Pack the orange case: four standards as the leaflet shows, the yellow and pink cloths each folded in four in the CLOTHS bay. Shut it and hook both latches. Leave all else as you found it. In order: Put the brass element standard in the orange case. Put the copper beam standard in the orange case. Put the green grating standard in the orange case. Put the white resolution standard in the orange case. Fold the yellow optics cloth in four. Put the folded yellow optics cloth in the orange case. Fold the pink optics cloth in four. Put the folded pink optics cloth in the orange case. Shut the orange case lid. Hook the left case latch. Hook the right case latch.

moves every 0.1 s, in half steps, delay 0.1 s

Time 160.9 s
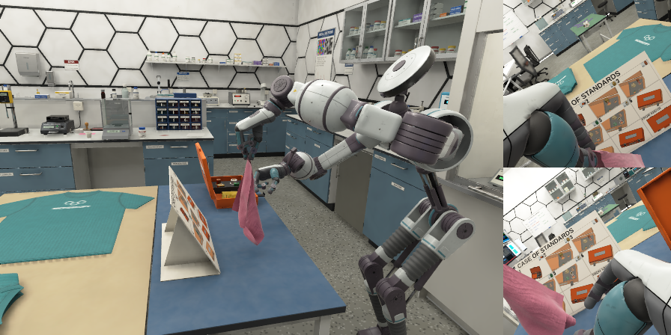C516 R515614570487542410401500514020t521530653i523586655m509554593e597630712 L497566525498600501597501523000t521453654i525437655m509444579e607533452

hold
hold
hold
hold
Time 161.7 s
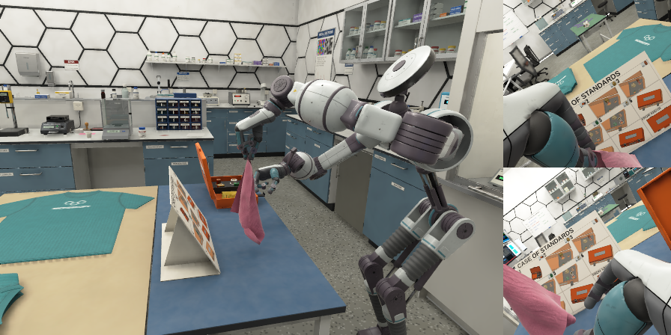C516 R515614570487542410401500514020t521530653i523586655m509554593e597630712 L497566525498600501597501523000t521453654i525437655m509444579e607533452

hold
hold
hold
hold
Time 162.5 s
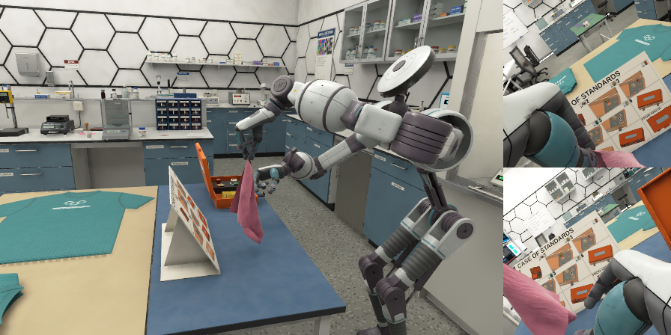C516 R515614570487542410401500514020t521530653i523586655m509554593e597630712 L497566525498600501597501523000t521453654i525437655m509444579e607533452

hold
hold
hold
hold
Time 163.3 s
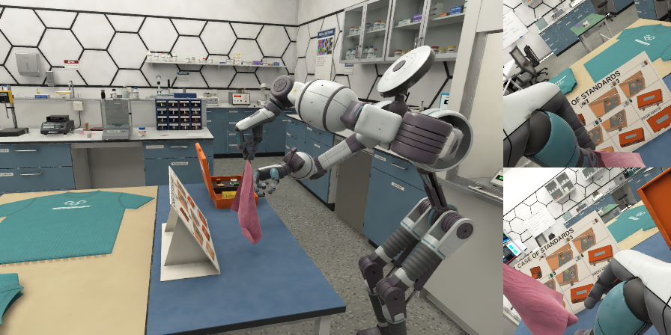C516 R515614570487542410401500514020t521530653i523586655m509554593e597630712 L497566525498600501597502523000t521453654i525437655m509444579e607533452

L500500500500514500500
R498502498496498501500 L500500498500522500500
R497502496496498501500 L502500498500528500500
R497504494494498501500 L502500500500534500500
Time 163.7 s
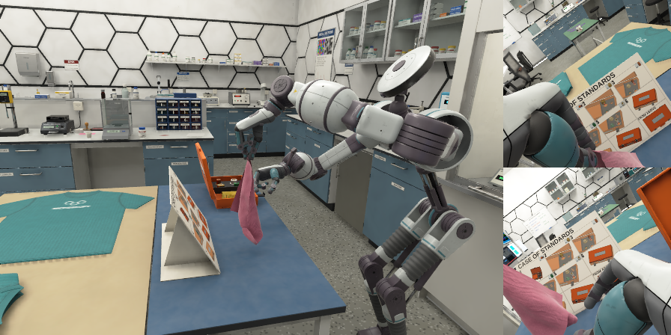C516 R515614570487541410401500514020t521530653i523586655m509554593e598630712 L497566525498600500599502515000t521453654i525437655m509444579e608534451

R499502494494498501500 L500500502500536500500
R499502496494498501500 L500498500500538500500e513506490
R497502496494498501500 L500500500500538500500
R497502496494498501500 L502500498500538500500
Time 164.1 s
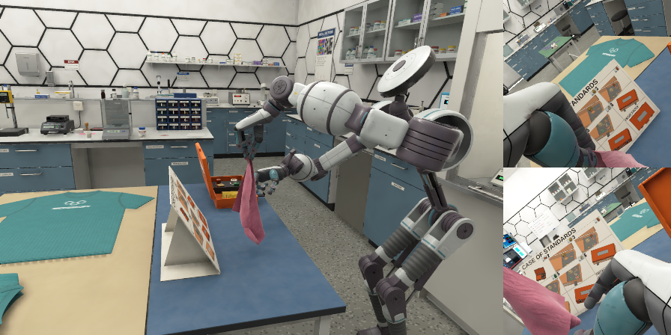C516 R515615569489537408401500512020t521530653i523586655m509554593e599632711 L498566525499600500599501486000t520453654i525437655m509444579e611536448

R497502494494498501500 L502500500502538500500
R497504494494498501500 L500500500502538500500
R497504494492496501500 L500500500502540500500
R499502496 L500502500500540500500e498506500
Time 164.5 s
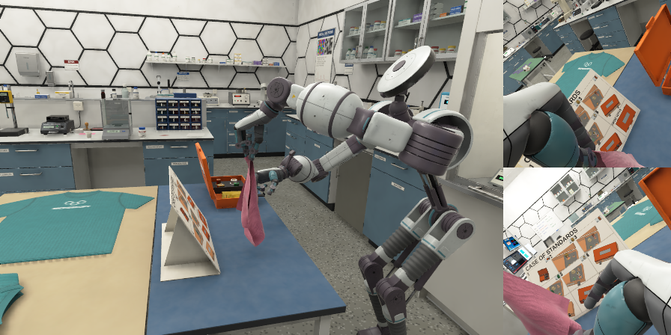C516 R514615568490534406401500511020t521530653i523586655m509554593e600633711 L498566525499600501593501463000t520453654i525437655m509444579e611539448

R499502496494498499500 L500500500500538500500t503479493
R499502496492498499500 L500498500500538500500
R497504496492498501500 L502500500502538500500
R497504494494498501500 L500500500500538500500
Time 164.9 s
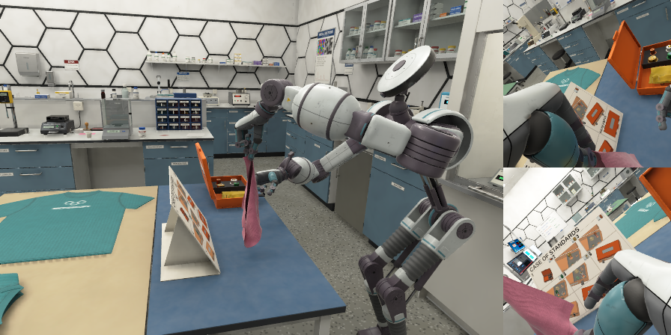C516 R514615567492529405400501509020t521530653i523586655m509554593e601634711 L498566525499600501579501439000t520453654i525437655m509444579e610541448

R497504494494498501500 L500500500500538500500
R499502494494498501500 L500500500500538498500
R497502496494498501500 L502502500500538498500
R497502496494496501500 L500500502500540500500e475500520
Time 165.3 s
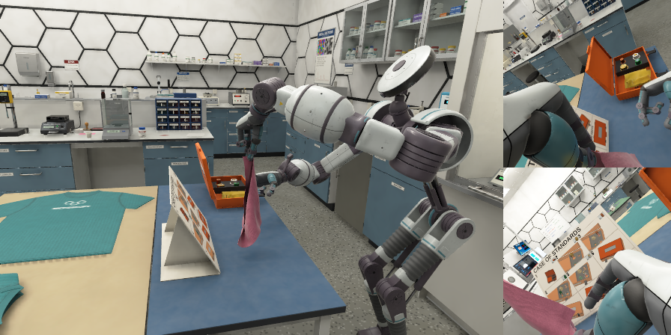C516 R514616565493524403400501507020t521530653i523586655m509554593e602636709 L498566525500600501557501418000t519452654i525437655m509444579e605544451

R497504496494496501500 L500500500500540500500
R497502496494498501500 L500500500500538500500
R499502496494498501500 L500500500500536498500
R497502496494498501500 L500500500500532498500
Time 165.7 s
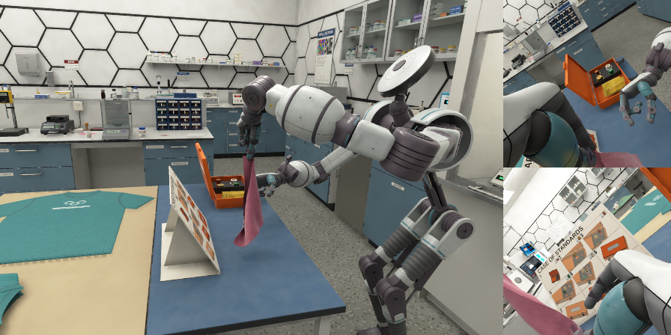C516 R513616564495520402400500505020t521530653i523586655m509554593e602636709 L498566525499600502533502406000t519452654i525437655m509444579e600545455

R497502496 L500498500498526500500
R500502498496500501500 L500500500498520500500
R502500498 L502500500500512498500
L502500500500506498500
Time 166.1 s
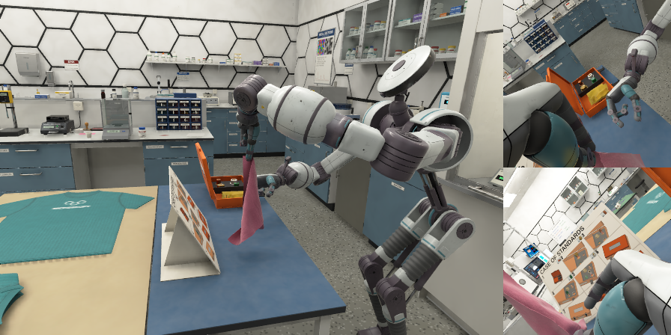C516 R513616564496517402400500505020t521530653i523586655m509554593e603637708 L498566525500600501516501401000t519452654i525437655m509444579e596546459

L500500500
hold
hold
hold
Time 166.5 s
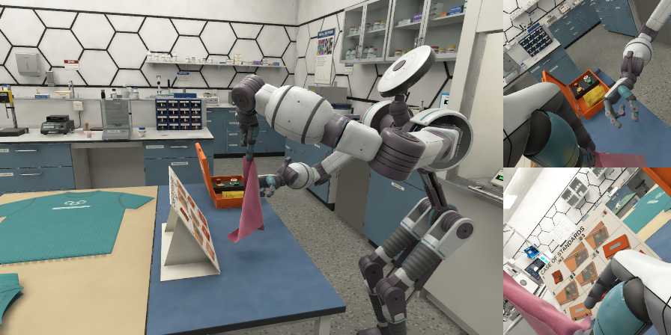C516 R513617564495517402400500505020t521530653i523586655m509554593e603637708 L499566525501600501514501401000t519452654i525437655m509444579e596546459

hold
hold
hold
hold
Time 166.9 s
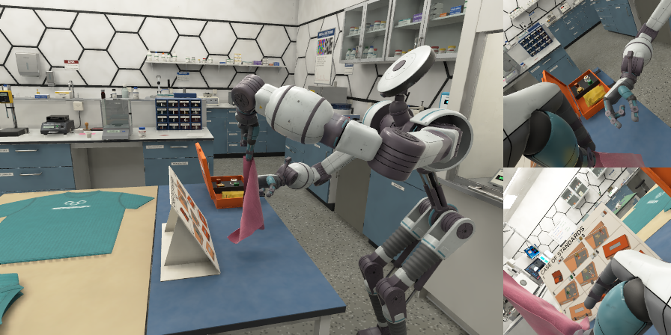C516 R513617564495517402400500505020t521530653i523586655m509554593e603637708 L499566525501600501515501401000t519452654i525437655m509444579e596546459

hold
hold
hold
hold
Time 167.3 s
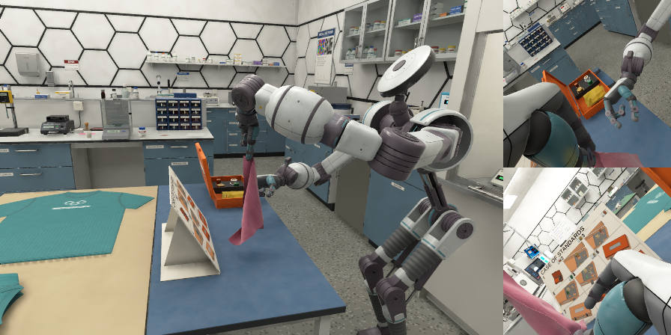C516 R513617564495517402400500505020t521530653i523586655m509554593e603637708 L499566525501600501515501401000t519452654i525437655m509444579e596546459

hold
hold
R496504484500498500500t500502500i500497500
R491506467t500503500e479500477
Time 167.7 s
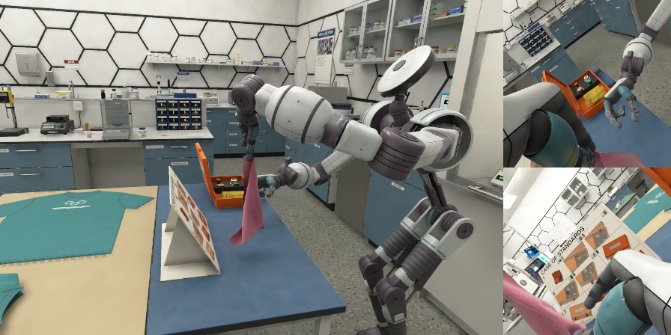C516 R513617564495517402400500505019t521530653i523586655m509554593e603637708 L499566525501600501515501401000t519452654i525437655m509444579e596546459

R487510449500498500500t501509498i501492498m500500497e474506459
R484510442500498500500t499500500i500499500m500501500
R487512437t500499500m500500501
R489512439t499497501i499503501
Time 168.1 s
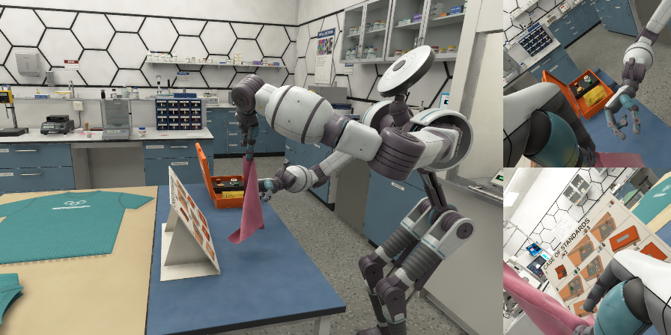C516 R510619551498517401400500502014t521533653i523582655m509554592e597639698 L498566525501600501515501401000t519452654i525437655m509444579e596545459

R494510440
R496510446
R498508458
R500506472
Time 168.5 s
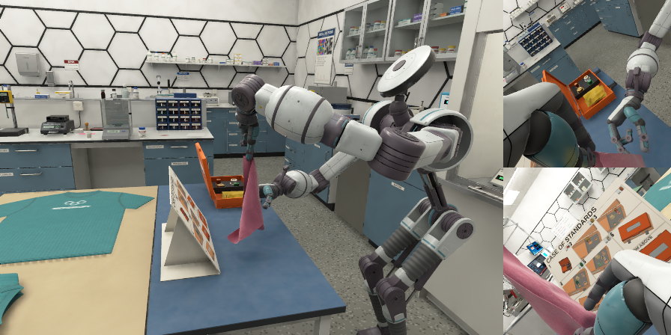C516 R510621541498517401400500502016t521532653i523583655m509554593e596643689 L499566525501600501515501401000t519452654i525437655m509444579e596545459

R500502486
hold
hold
hold
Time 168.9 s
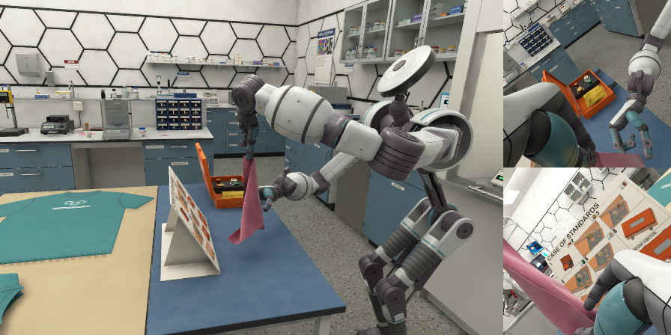C516 R510621539497517402400500503016t521532653i523583655m509554593e596644684 L499566525501600501515501401000t519452654i525437655m509444579e596545459

Rt500503500i500497500
Rt500506500i501495500
Ri501494500
Rt500504500i501495500
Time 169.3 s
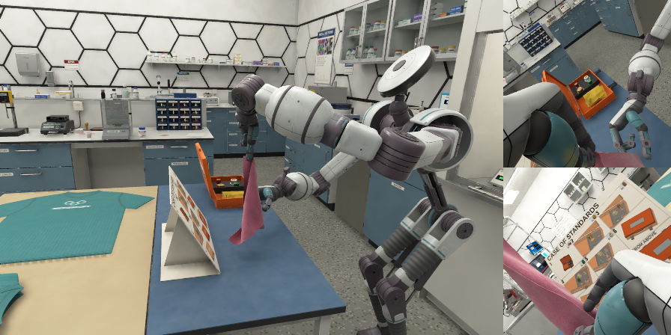C516 R510621539497517402400500503009t521537653i524579655m509554593e596644684 L499566525501600501515501401000t519452654i525437655m509444579e596546459

Rt500504500i500495500
Rt500504500i500495500
Rt500504500i500495500
Rt500504500i501495500
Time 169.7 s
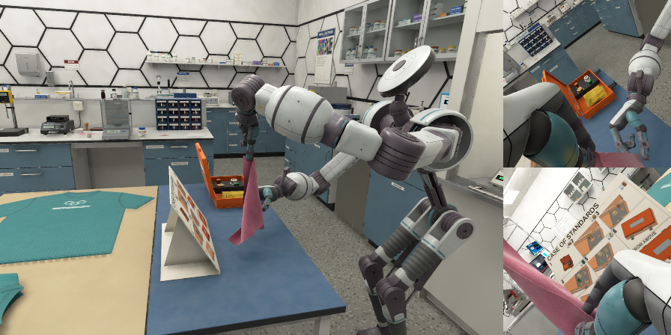C516 R510621539497517402400500503001t521542653i524573655m509554593e596644684 L499566525501600501515501401000t519452654i525437655m509444579e596546459

Rt500504500i501494500
Rt500504500i501494500
Rt500504500
Rt500504500
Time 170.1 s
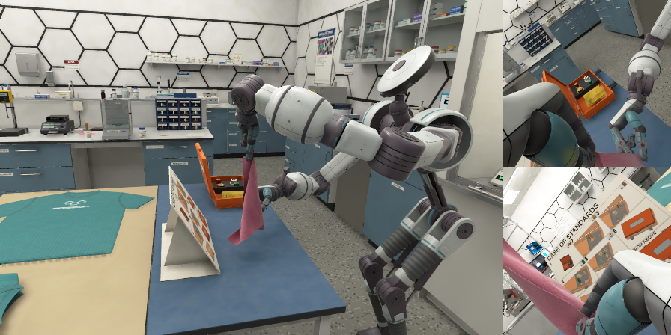C516 R510621539497517402400500503000t522546653i525567656m509554593e596644684 L499566525501600501515501401000t519452654i525437655m509444579e596546459

R500496502t500505500i501495499e491490509
R499486510t500506500e488486518
R501476520t500506499e489484522
R501470524i501494498e493484525
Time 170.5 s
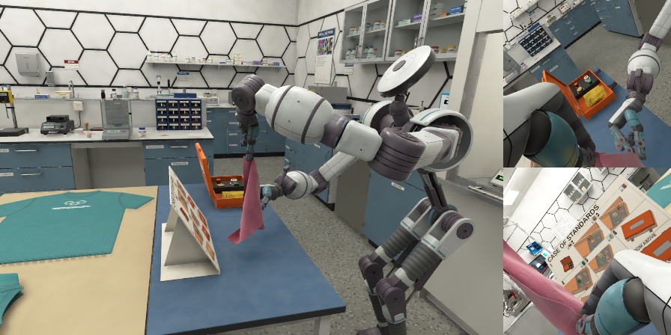C516 R509620540497517402400500503000t522547654i525566655m509554593e595643686 L499566525501600501515501401000t519452654i525437655m509444579e596546459

R501472522t501513496i502487496m500500497e493484523
R500484514t501519493i503481493m500499496e496490515
Rt501523492i503479492m500499496e499498504
Rm500500496
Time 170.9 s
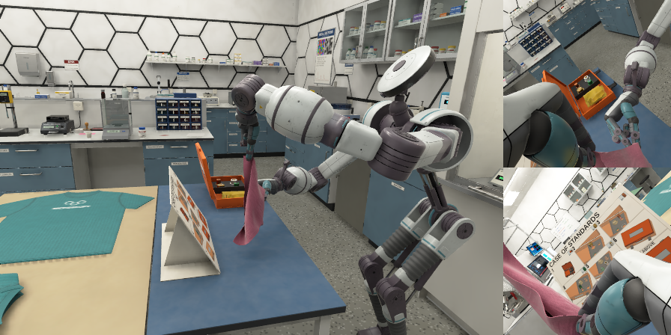C516 R510615544497517402400500503000t522548654i527564655m509553589e594640690 L499566525501600501515501401000t519452654i525437655m509444579e596546459

Rt501522492m500500496
Rm500500496
Rm500500496
Rm500500496
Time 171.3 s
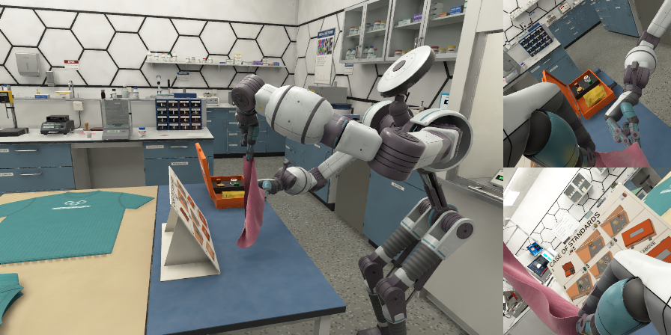C516 R510615544497517402400500503000t522548654i526564655m509554584e594640690 L499566525501600501515501401000t519452654i525437655m509444579e596546459

Rm500500496
Rm500501497
Rm500501498
Rm500502498
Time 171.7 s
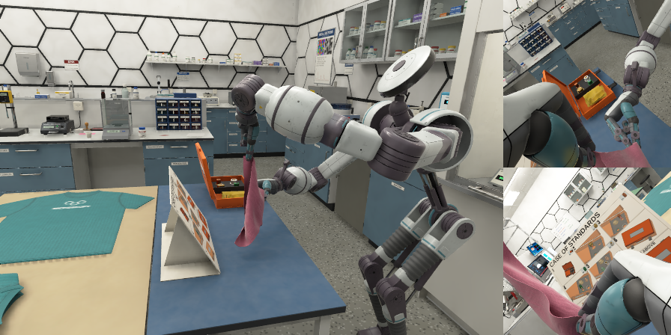C516 R510615544497517402400500503000t522548654i526564655m509554580e594640690 L499566525501600501515501401000t519452654i525437655m509444579e596546459

R502498502502498500500 L504500499500498500500
R507492507508496499500 L512502500500492498500
R514484516516492500500 L522502501497486496500e525494478
R521478523524488501500 L532504499497480494500e534492471
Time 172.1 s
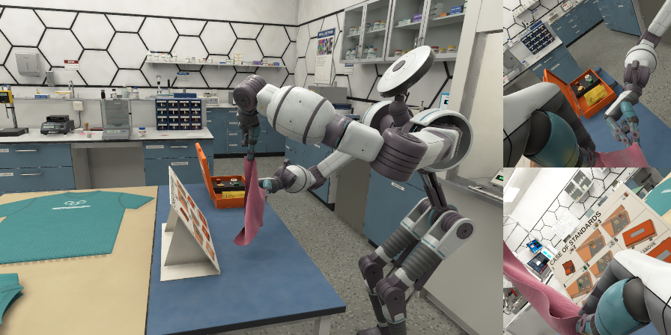C516 R511614544499520402400500501000t522548654i526564655m509556579e593638692 L500566525501600501518501402000t519452654i525437655m509444579e597546458

R528472528528486500500 L540502500495474495500
R531468532532484499500 L546504499495470495500
R535468533536482499500 L551506501495468493500
R533464536538480501500 L553506501497466490500
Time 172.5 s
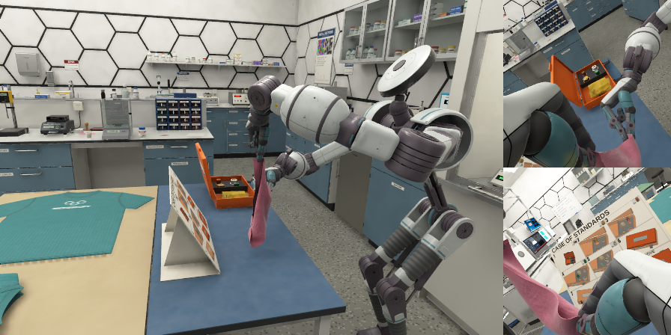C516 R518609552509542410400501490000t522548654i526564655m509556579e581616706 L510567525506600498539496408000t519452654i525437655m509444579e607544450

R535466535538480499500 L555508500497464490500
R535466533538482499500 L555508500495464493500e550490467
R537466531538482499500 L557508502495464493500e546488471
R537466531538480501500 L557508504495464491500e545488473
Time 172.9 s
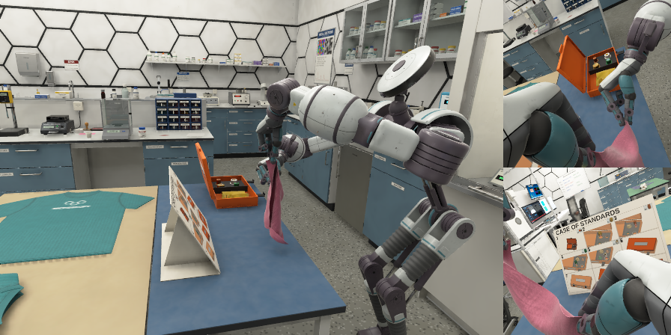C516 R525604559519563425402505479000t521548654i526564655m509556579e573597713 L521569526513599497560490421000t519452654i525437655m509444579e617543444

R537462531538480501500 L557508504495464491500
R539468531538480499500 L555516504495466491500
R538468529538482499500 L555516504495466491500
R538468527538482499500 L555516504495466493500
